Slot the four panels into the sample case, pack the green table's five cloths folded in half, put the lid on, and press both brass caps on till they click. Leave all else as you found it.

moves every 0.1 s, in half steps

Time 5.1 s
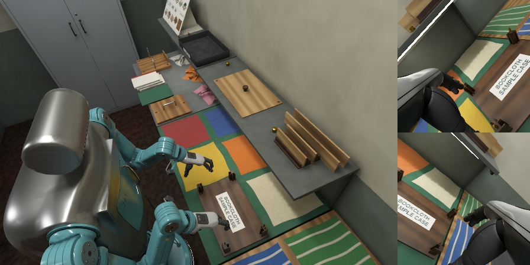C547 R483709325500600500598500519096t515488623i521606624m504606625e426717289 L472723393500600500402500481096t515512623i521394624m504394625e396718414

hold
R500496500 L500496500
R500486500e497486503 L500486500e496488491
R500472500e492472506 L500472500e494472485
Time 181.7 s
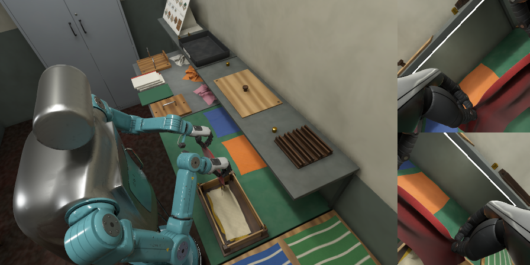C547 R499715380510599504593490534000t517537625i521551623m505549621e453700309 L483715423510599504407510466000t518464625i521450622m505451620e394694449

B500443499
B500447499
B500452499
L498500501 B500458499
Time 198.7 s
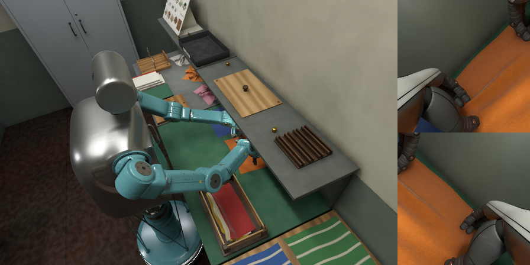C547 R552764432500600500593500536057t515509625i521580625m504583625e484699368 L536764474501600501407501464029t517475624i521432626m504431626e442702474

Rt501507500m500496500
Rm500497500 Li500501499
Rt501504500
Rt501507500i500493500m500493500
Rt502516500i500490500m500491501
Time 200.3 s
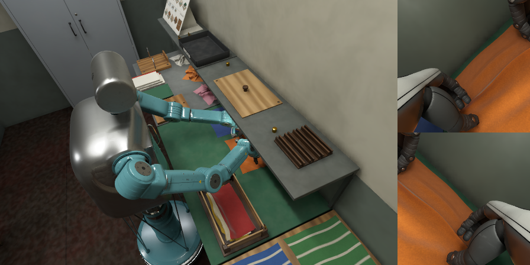C547 R551764432500600500593500536032t516520625i521567626m504567625e484699368 L536764474500600500407500464019t517472625i522437625m504438625e442702474

Lt502486498i499510498m501511496
Li499509498m501510497
Li499510497
hold
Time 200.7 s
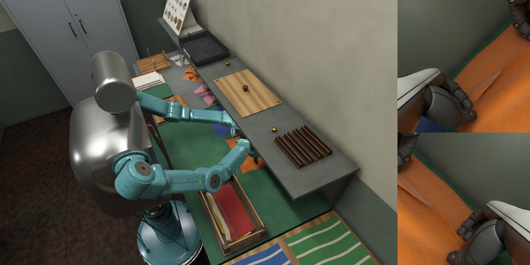C547 R551764432500600500593500536032t516520625i521567626m504567625e484699368 L535764474500600500407500464000t518463625i521449623m505450621e442702474

hold
hold
Rt502511499i500494500m500493500
Rt502516499i501490498m500489497
Ri501489498m500489497
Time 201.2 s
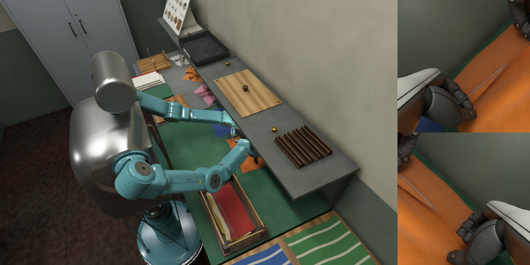C547 R551764432500600500593500536025t516522626i521563626m504562625e484699368 L535765474500600500407500464000t518463625i521451622m505451620e442702474

Rt502516499i500489497m501489496
Rt502518497i499490497m501490496
Rt502519496i499492497m500493497
Rt502517496
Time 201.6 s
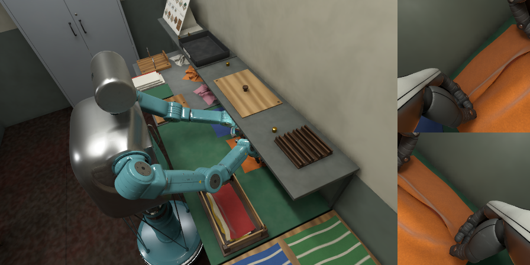C547 R551764432500600500593500536000t517534625i521550622m505549620e484699368 L535765474500600500407500464000t518463625i521451622m505451620e442702474

Rt501510498m500499500
Rt501506499
hold
hold
Rt498496499i500510504m499511505 Lt497503500i501490504m499489505
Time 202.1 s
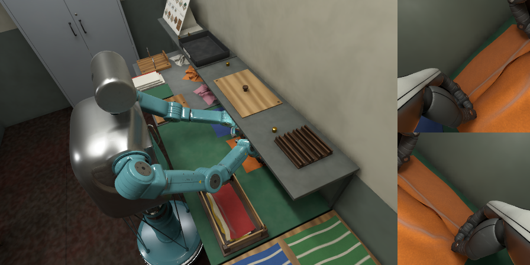C547 R551764432500600500593500536000t517538625i521549622m505548620e483699368 L535765474500600500407500464000t518463625i521451622m505451620e442702474

Rt497490499i500516504m499516505 Lt496510500i501484504m499484505
Rt497482499i500519503m500520504 Lt496518499i500480503m499481504
Rt497475499i500520501m500524503 Lt496525498i500482500m500480501
Rt499479500i500525500m500529502 Lt497531497i500475500m500474500
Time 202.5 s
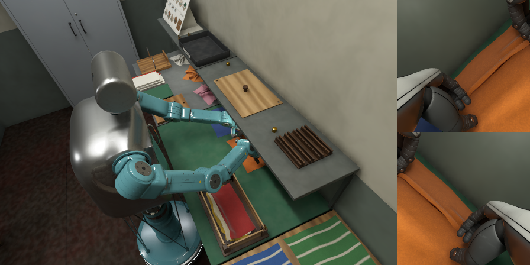C547 R552764432501600501593499536029t514522624i521567625m504566624e483699368 L536765474500600500407500464027t515476624i521435625m504434625e442702473

Rt501485500i500528499m500527500 Lt498530496i500472499m501475499
Ri500526498m500524498 Lt500521497i499474498m500476498
Ri500519498m500517498 Lt502499501i499481498m500484499
Rt500496500i500501500m500501500 Lt502491503
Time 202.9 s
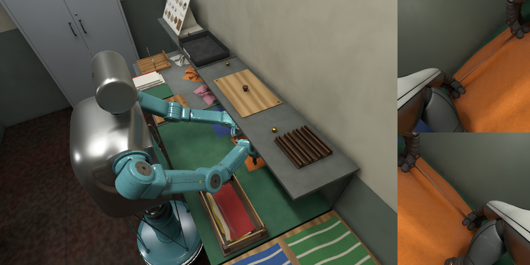C547 R552765432501600500593499536071t515509624i521595624m504596624e483699368 L536765474500600500407501464083t514503621i521406623m504405623e442702474

Ri500494501m500491501 Lt501489503m500502501
Rt500496501i500495501m500493502 Lt501497502i500507502m500505502
Rt500506500i500494501m500500501 Li500511502m500507502
Rt500512500i500493501m500501501 Lm500506501
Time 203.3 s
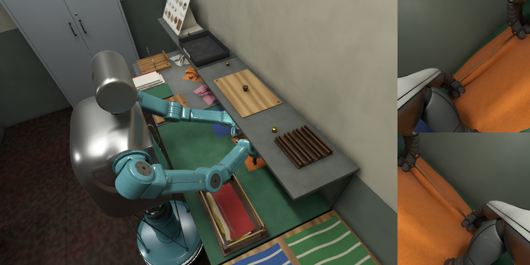C547 R552764432500600500593499536066t515509624i521589625m504590625e484699368 L536765474500600500407500464077t514499624i521409625m504406625e442702474

Rt500516499i500491501m500499500 Lt501499500
Rt500513499i500494500m500499500 Lt501500500m500505500
Ri500496500m500498500 Lm500505500
Rt500505500m500497500
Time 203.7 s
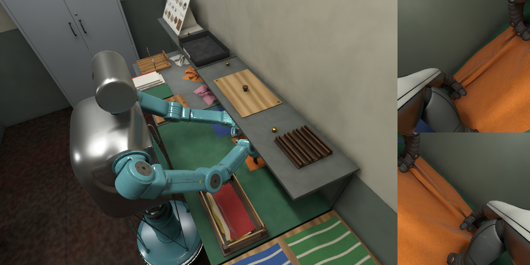C547 R552764432500600500593499536052t515519624i521582625m504591625e483699368 L536765474501600500407501464073t515500624i521414625m505409625e442702474

Lm500505500
Rt500502500 Lt501489501i500507500m500503500
Rt500501500m500498500 Lt501477500i500515500m500506500
Lt502467497i500520498m500510499
